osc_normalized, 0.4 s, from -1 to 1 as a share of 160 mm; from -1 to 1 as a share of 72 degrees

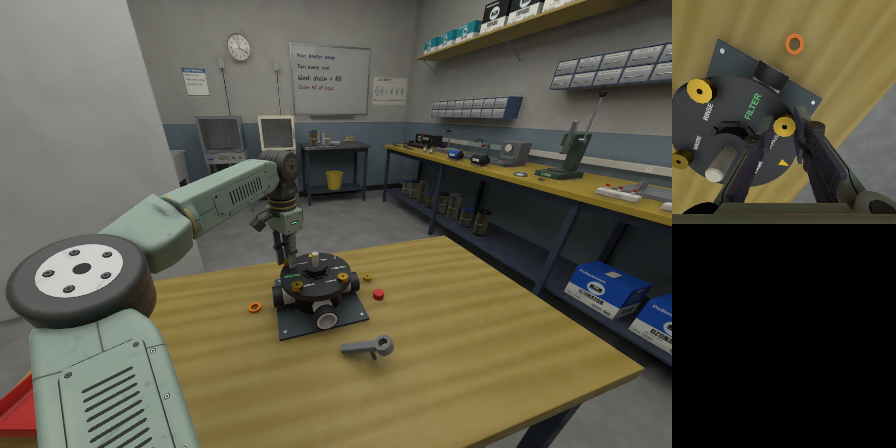R 765 -174 117, 0 0 -100, 95 30 0, 24. Base. Camera 238 -43 468, 80 -42 -43, -46 -89 0

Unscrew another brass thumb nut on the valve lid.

[0.000, 0.000, 0.000, 0.000, 0.000, -0.157, 0.41, 0.000, 0.000, 0.000]
